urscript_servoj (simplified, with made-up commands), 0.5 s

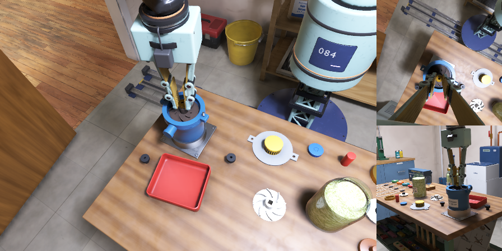R joints 26 34 117 0 30 -45, 631 -297 977, 0 0 -100, -34 94 0, 21. Torso joints 157. Camera 955 -18 1481, -43 -36 -83, -51 85 -11
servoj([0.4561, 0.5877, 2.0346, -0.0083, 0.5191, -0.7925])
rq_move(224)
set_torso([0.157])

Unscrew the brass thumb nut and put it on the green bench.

servoj([0.4549, 0.5865, 2.0361, -0.0077, 0.5161, -1.6178])
rq_move(255)
